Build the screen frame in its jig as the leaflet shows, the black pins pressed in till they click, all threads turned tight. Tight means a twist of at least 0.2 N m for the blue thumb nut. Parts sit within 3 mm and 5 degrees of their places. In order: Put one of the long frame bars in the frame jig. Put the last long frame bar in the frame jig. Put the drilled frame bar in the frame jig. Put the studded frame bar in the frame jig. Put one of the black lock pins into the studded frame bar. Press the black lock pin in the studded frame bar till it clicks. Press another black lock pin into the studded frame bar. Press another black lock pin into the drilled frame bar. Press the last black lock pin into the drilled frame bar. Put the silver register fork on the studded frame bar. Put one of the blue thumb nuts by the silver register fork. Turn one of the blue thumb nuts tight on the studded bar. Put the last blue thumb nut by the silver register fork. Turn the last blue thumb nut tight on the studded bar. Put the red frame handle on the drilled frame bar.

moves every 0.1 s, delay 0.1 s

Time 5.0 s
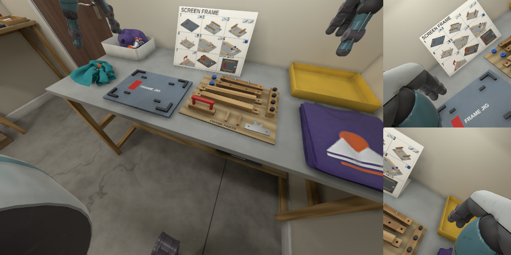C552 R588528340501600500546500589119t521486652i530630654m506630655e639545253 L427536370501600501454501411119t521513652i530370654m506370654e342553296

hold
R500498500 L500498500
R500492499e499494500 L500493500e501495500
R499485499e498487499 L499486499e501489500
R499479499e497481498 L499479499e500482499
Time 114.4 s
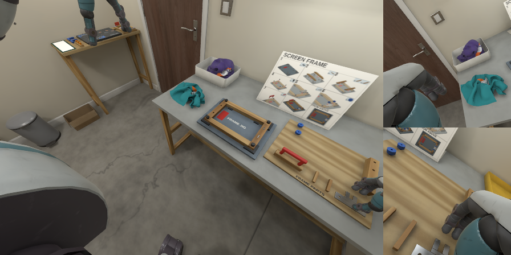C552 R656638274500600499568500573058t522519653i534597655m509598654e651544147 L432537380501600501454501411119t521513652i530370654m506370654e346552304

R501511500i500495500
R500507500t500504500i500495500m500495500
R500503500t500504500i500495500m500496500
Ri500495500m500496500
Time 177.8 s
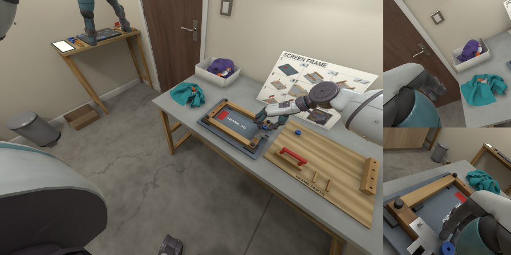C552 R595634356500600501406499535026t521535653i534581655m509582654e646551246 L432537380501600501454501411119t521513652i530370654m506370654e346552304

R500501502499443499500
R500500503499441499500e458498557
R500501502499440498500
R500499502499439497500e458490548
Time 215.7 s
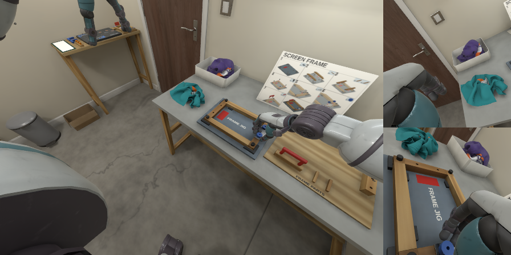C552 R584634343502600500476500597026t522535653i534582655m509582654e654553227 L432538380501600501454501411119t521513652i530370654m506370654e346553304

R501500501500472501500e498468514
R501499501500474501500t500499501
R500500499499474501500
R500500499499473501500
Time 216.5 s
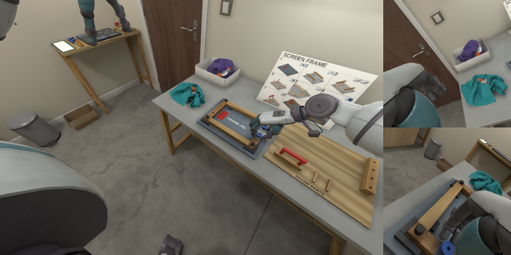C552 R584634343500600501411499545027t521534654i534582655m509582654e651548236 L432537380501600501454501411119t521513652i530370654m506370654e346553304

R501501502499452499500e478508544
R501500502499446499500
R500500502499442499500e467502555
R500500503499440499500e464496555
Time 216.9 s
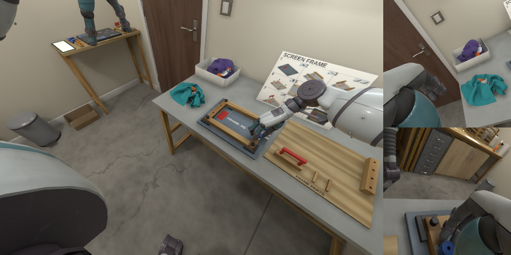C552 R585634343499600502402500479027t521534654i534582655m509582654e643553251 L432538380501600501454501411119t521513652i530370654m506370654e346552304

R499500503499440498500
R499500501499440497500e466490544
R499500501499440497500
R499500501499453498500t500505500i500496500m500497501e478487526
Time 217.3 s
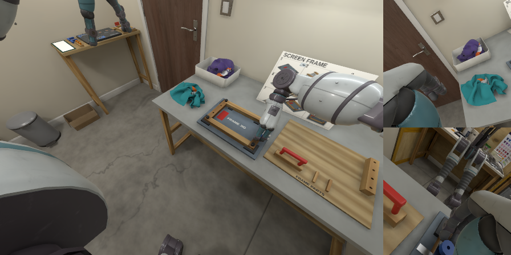C552 R585634344498600501453500412027t522534654i534582655m509582654e630552270 L432538380501600500454501411119t521513652i530370654m506370654e346552304

R499501500499476498500t500506500i500495500m500496501
R502500500500506498500t500506500i500495500m500495500
R502501499500536498500t500502499i500499499m500499499e512509487
R503501499499554499500t501506498i499498499m499497498
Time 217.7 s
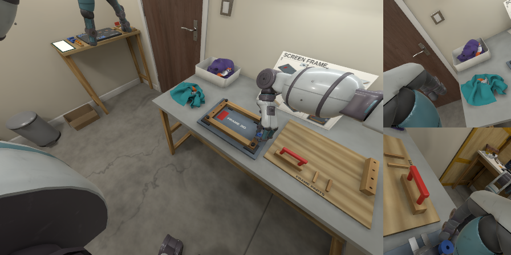C552 R584634344498600500493500400021t522538654i534578655m510579655e625549276 L432538380501600500454501411119t521513652i530370654m506370654e346553304

R502500499499560500500t502511496i499496498m499495497e529510463
R501500498500561501500t502514496i499494499m499493498e533506457
R501499498501561501500
R500499498501560501500m500494498e535501445
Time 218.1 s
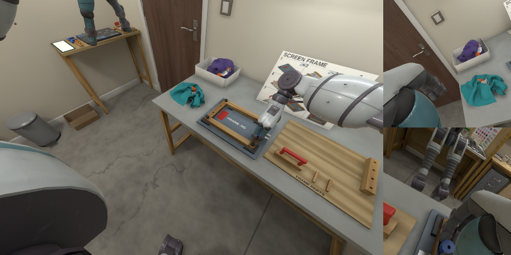C552 R584635344501600500419500441017t521541653i534577654m509578654e635553263 L432538380501600501454501411119t521513652i530370654m506370654e346553304

R500499498501558501500i499494498m500494498
R499499498501553502500e526491451
R499499498501545502500
R498499499501539501500
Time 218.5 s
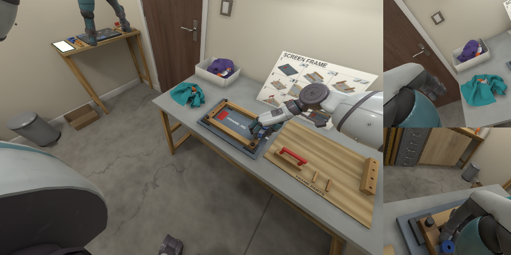C552 R584635343501600499402501519016t521540653i534576654m509578654e648551243 L432538380501600501454501411119t521513652i530370654m506370654e346553304

R498499499501536501500e511482477
R499498500502533500500
R500499500501529500500
R499499500501527500500
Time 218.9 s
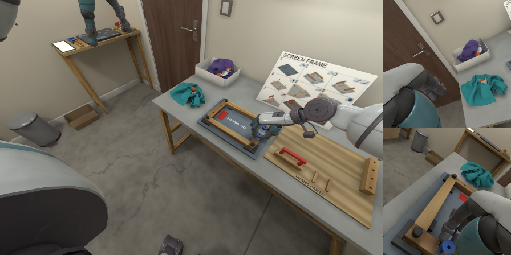C552 R584635343501600500425501566016t521540653i534576654m509578654e652544233 L432538380501600500454501411119t521513652i530370654m506370654e346553304

R499499501501526500500e503503491
R499499501501527500500e504524485
R500500500501530500500e502541483
R500499500501532500500
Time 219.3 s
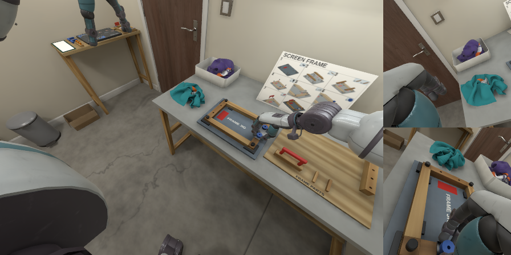C552 R584634343500600500456501590016t521540653i534576654m509578654e654545229 L432538380501600500454501411119t521513652i530370654m506370654e346553304

R501499500501534500500
R500499500501538499500
R499499500500542499500
R498500500500547499500
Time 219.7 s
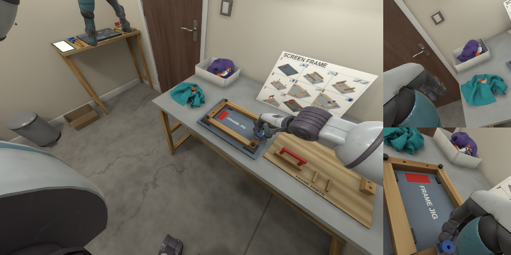C552 R584634343500600500504500600016t522540653i534576654m509578654e653557228 L432538380501600501454501411119t521513652i530370654m506370654e346553304

R499500501500553499500e479523540
R498500501500558499500t501509498i499496499m500496499
R499500502499560498500t500503500i500499500m500499500e466525554
R499501502498555498500t500499500i500501500m500501500
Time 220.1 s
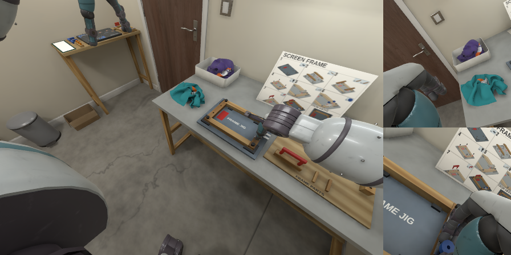C552 R583634343499600501571500570016t521540653i534576654m509578654e645568242 L432538380501600501454501411119t521513652i530370654m506370654e346553304

R499500501498533498500
R499500500499512498500i500502500m500501500
R500500499t501500500m500501500
Rt501498500i500503500m500503500
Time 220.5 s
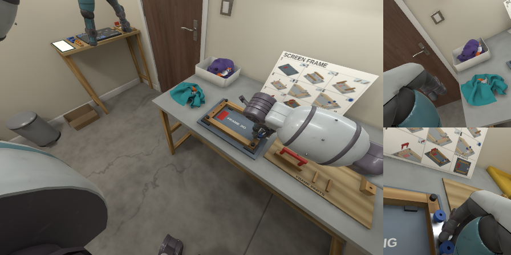C552 R583634344500600500597500526020t521538653i534578654m509579655e635575254 L432538380501600500454501411119t521513652i530370654m506370654e346553304

R500500500499500500500i500503500
Rm500501500
R500500500500485500500i500501500e511489490
R500499498500461500500t500499500
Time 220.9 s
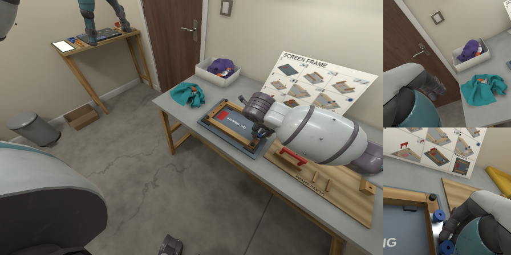C552 R583634344500600500597500525025t521536653i534581654m509582655e635575255 L432538380501600501454501411119t521513652i530370654m506370654e346553304

R501498497499445501500e534472455
R502498497500440501500
R502499498501443501500e528475451
R502500499501448501500t500499500
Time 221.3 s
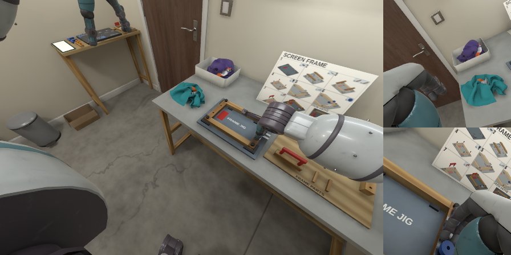C552 R583634344502600498559500581025t521535653i534581654m509581655e646565240 L432538380501600501454501411119t521513652i530370654m506370654e346553304

R501498501501453502500
R501498501501458502500e511479479
R502499500500463502500
R501499500500465502500e504471500
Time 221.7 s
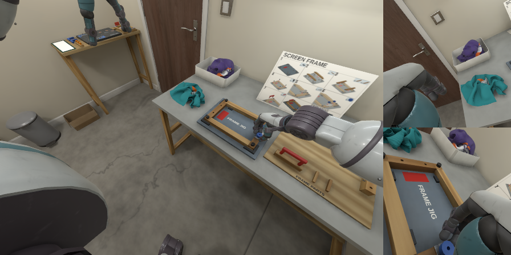C552 R583634343502600499493501600026t521535653i534581654m509581655e653556228 L432538380501600501454501411119t521513652i530370654m506370654e346553304

R500499500500467502500e501462509
R501498501500470501500e499463513
R501499501500473501500
R500501500500474501500e497499509
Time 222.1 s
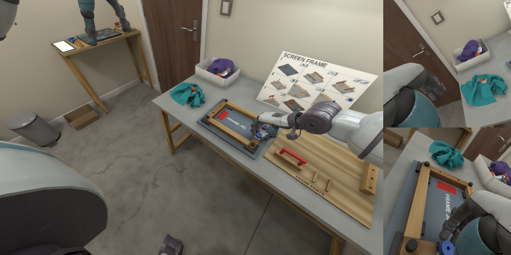C552 R584634343502600500448501585026t521535653i534581654m509581655e654543230 L432538380501600501454501411119t521513652i530370654m506370654e346553304

R501500499500473501500
R501499500500470501500
R500501500499467501500
R500501501499466501500e490516522
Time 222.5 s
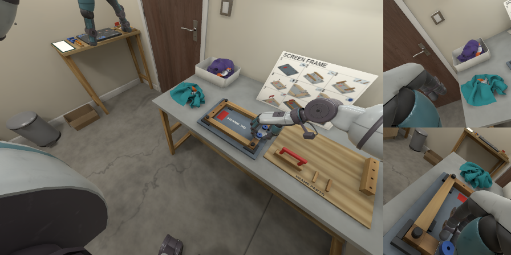C552 R584634343501600501418500558026t521535653i534581654m509581655e652546234 L432538380501600501454501411119t521513652i530370654m506370654e346553304

R501501501499461500500
R501500502500453500500e480511540
R501500502499447500500
R500500502499443499500e468502554
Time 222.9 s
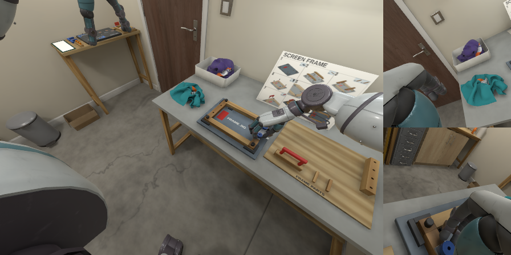C552 R584634343500600502400500503026t521535653i534581654m509581655e647552245 L432537380501600501454501411119t521513652i530370654m506370654e346552304

R499500502499440499500
R499499503499440498500e464493552
R499501502499440498500e466490545
R499500502500440498500
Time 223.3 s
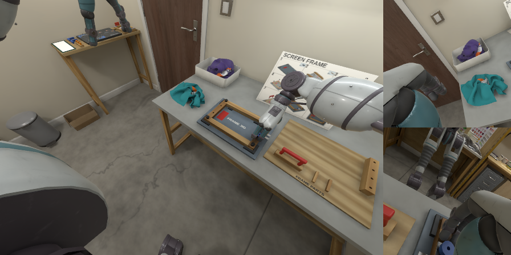C552 R585634344498600502432500427026t522535653i534581654m509581655e633553265 L432538380501600500454501411119t521513652i530370654m506370654e346552304

R499500501499449498500t500502500i500498500m500497500e477488526
R499500500499471498500t500505500i500496500m500495500
R501500500499499498500m500495500
R502501499499530498500t500504500i500496500m500496500e509507489
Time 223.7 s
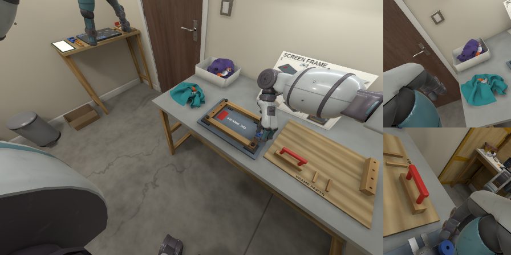C552 R584634344498600500493500400022t522536653i534579654m509579655e625549276 L432538380501600501454501411119t521513652i530370654m506370654e346552304

R502501499500551499500t500501499i499500500m500498499
R503500499500559500500t501506498i499498499m500497498e529510464
R502500498500561501500t502511497i499497499m500494497e533506457
R501500498500561501500t502513497i499495499m500493497
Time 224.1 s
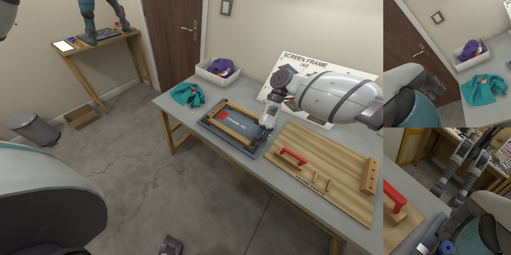C552 R584635344500600501438501422019t521538653i533577654m509577655e631552268 L432538380501600500454501411119t521513652i530370654m506370654e346553304

R500499498501560501500e535502446
R500499498501558501500i499494498m499492497e532496446
R499499498501554502500t502512497
R499499498501547502500e521489459
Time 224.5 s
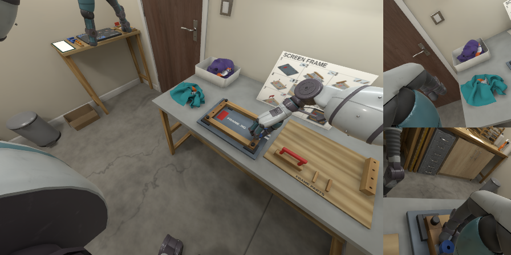C552 R584635343502600500400502497017t521540653i533577654m509577654e645552248 L432538380501600500454501411119t521513652i530370654m506370654e346553304

R498499499502540501500
R498499500502536500500
R499499500501533501500e508480483
R500499500501529501500
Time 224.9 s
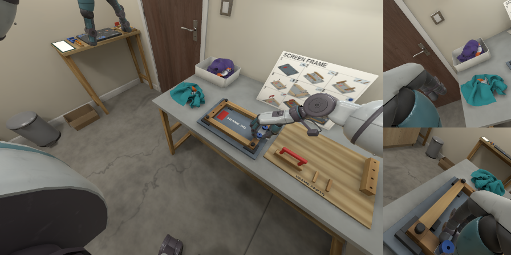C552 R584634343502600500417502555016t521540653i533576654m508576654e652546235 L432537380501600501454501411119t521513652i530370654m506370654e346553304

R500499500501527500500
R499499500501526500500e503500491
R499499500501526500500e504522485
R499499499501529500500e502540483
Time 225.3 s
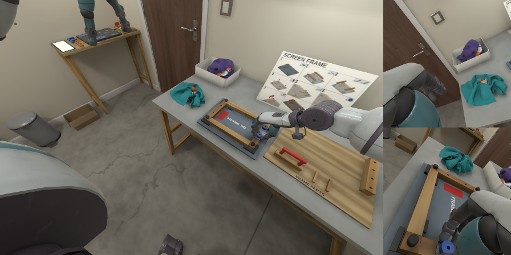C552 R584634343501600499442501581016t521540653i533576654m508576654e653541231 L432538380501600501454501411119t521513652i530370654m506370654e346553304

R500499500501532500500e499540488
R501499500501534499500
R500499500501537499500
R499499500501541499500
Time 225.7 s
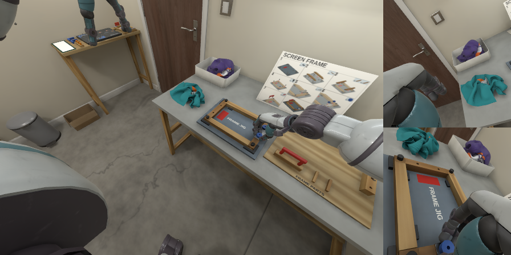C552 R584634343500600499488501599016t521540653i533576654m508576654e653555227 L432537380501600501454501411119t521513652i530370654m506370654e346553304

R498499500500545499500e487520526
R498500500500552499500
R498500501500557499500t501510497i500496499m500495498e473523548
R498500502499560498500t500504499i500498499m500498499
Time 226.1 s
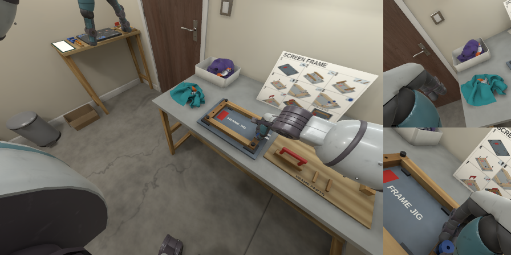C552 R583634343499600499551501586016t522540653i533577654m508576654e648565236 L432537380501600501454501411119t521513652i530370654m506370654e346552304

R499500502499558498500t500499500i500501500m500501500e463525552
R498500501499538498500
R499500500498515498500i500501500m500501500
Rt501499500i500501500
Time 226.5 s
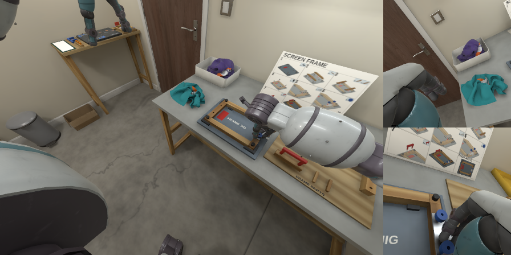C552 R583634344499600500596501528019t521538653i534578654m508578654e636574253 L432538380501600500454501411119t521513652i530370654m506370654e346552304

Rt501498500i500503500m500502500
Rt501498500
Ri499503500
R500500500500489500500t500499500i500501500m500501500
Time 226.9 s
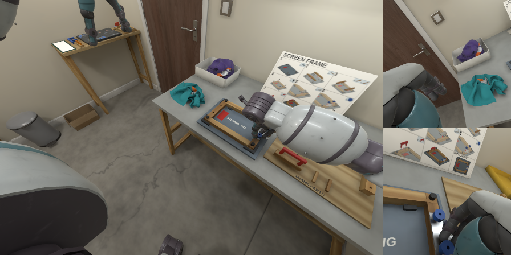C552 R583634344500600499597500525022t522537653i534580654m508579654e635574255 L432538380501600501454501411119t521513652i530370654m506370654e346553304

R500499499501466500500m500501500e522483473
R501498497501448500500
R501498496501441500500i500499500e535473448
R502499498501442501500t500499500e530474449
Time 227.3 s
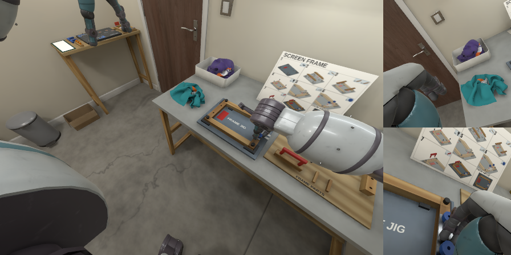C552 R583634344501600499578500563025t522536653i534581654m508581654e642569245 L432538380501600500454501411119t521513652i530370654m506370654e346553304

R502499500501447502500i500500501
R502499501501452502500e517478466
R501500500501457502500
R501499500500462502500
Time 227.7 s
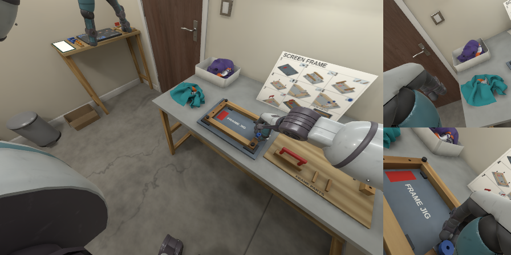C552 R583634343502600500511500599026t522535653i534581655m508581654e652559229 L432538380501600501454501411119t521513652i530370654m506370654e346553304

R501499500500466502500m501501500e504475498
R501499501500468502500e502463507
R501499501500470501500e499461514
R501499501500473501500e498475512
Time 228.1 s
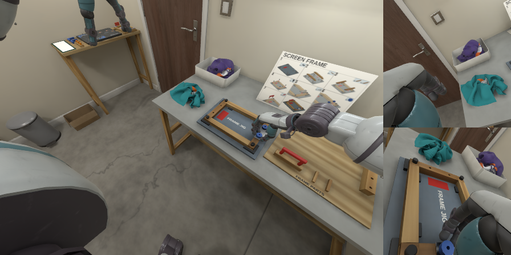C552 R583634343501600500460500592026t522535653i534581655m509582654e654548228 L432538380501600501454501411119t521513652i530370654m506370654e346553304

R501500500500474501500
R501500499500474501500
R500500499500472501500
R500500500500469501500e493517515
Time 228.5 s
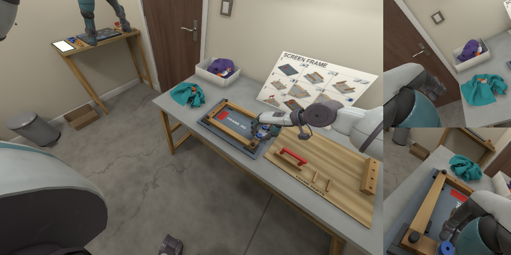C552 R584634343501600501432500573026t522535653i534581655m509582655e653544232 L432538380501600501454501411119t521513652i530370654m506370654e346553304

R500500501499466501500
R501501502499464500500
R501502501499457500500e482512537
R501501501499449499500
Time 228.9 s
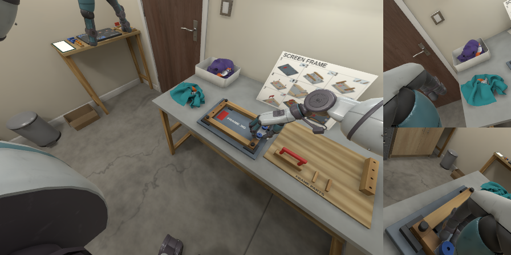C552 R584634343500600501404499528026t522535653i534581655m509582655e649551239 L432538380501600501454501411119t521513652i530370654m506370654e346553304

R501499502499444499500e470503554
R500500502499441499500
R499499503499440499500e463495555
R499500502499440498500
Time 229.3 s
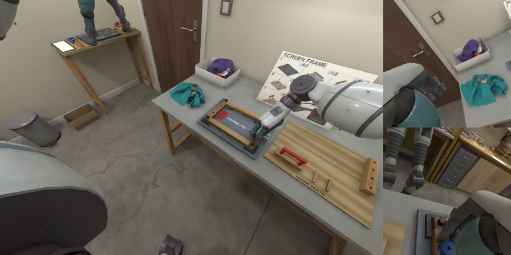C552 R585634343498600501413499451026t522535653i534581655m509582655e638553259 L432538380501600501454501411119t521513652i530370654m506370654e346552304

R499500502499440498500e467488541
R499501501499442498500i500498500m500498500
R499500501499461497500t499504500i500494500m500495500
hold
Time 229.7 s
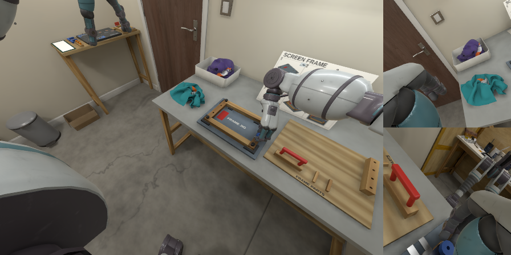C552 R584634344497600500480500402026t522535653i534581655m509582655e626550275 L432538380501600500454501411119t521513652i530370654m506370654e346552304

R501501500500497498500i500494500m500495500
R501501500500502499500i500497499m499498499e499497501
R501501500500521500500t501513496i499492497m499494497e506501493
R502501500500543500500t503523492i498488495m499489495
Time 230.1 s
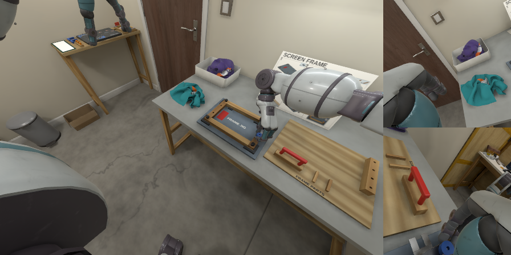C552 R584634344499600499493499400020t521537653i534576655m509578655e624549277 L432537380501600501454501411119t521513652i530370654m506370654e346553304

R502500499500555500500t504527490i497487495m499487494e525511471
R502500498500558500500i497487495m499486494
R502499498500559501500t505525492e533506456
R501499498501559501500i498487496
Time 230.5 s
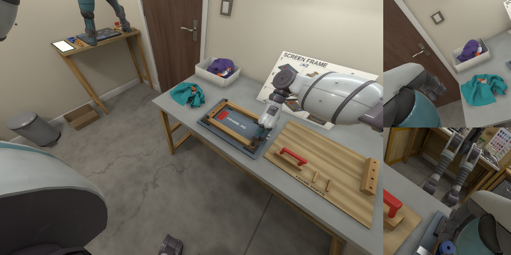C552 R584635344501600500430500429015t519540652i534574654m508577654e633553266 L432538380501600500454501411119t521513652i530370654m506370654e346553304

R500499498501559501500m500487495e534499446
R500499498501558502500
R500499499501552502500e525492453
R499499498501545501500
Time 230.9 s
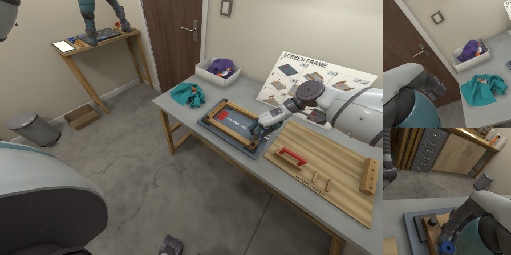C552 R584635343501600499400501505015t519540652i534574654m509577654e646553246 L432538380501600501454501411119t521513652i530370654m506370654e346553304

R498499499501540501500t507525491e515482469
R499499499502534501500
R500500499502529501500
R500500499501527500500e504480492
